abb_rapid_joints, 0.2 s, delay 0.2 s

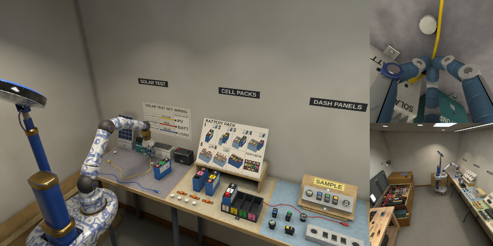R joints -6 37 -14 82 10 59 -114, 600 -33 55, 4 0 -100, -24 97 -1, 1, tips 0 -9 147, 7 6 147, -5 5 147. Torso joints 502. Base. Camera -690 -1102 1114, 78 45 -44, 48 -88 -6
MoveAbsJ [-5.8,37.3,-14.3,82.4,10.4,59.3,-114.3], vmax, fine, tool0;
g_MoveTo 0.6;
Set_thumb [0.0,-8.9,147.5];
Set_index [7.2,5.6,147.4];
Set_middle [-4.6,4.9,146.8];
Set_torso [502.4];
Set_base [0.0,0.0,0.0];

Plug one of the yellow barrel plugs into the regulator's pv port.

MoveAbsJ [-5.6,38.7,-13.7,80.6,10.4,58.6,-115.2], vmax, fine, tool0;
g_MoveTo 0.0;
Set_thumb [0.0,3.0,141.2];
Set_index [-5.3,-2.9,139.0];
Set_middle [6.7,-3.3,139.0];
Set_base [0.1,0.1,0.0];
